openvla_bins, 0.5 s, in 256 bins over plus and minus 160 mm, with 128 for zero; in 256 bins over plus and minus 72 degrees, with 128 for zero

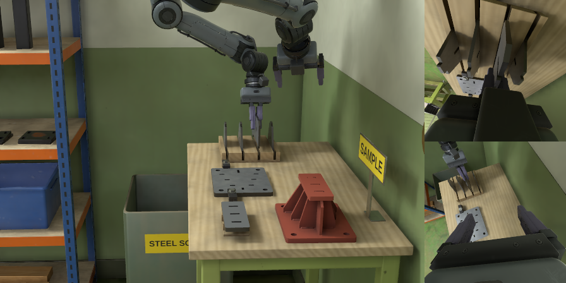R 228 -160 1498, 19 52 83, 98 -4 -20, 94. L 143 -52 1879, 2 100 -5, 100 -2 5, 10. Base. Camera 594, 0 -96 -29

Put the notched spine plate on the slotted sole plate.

128 128 128 128 128 128 255 130 118 51 128 128 128 0 128 128 128
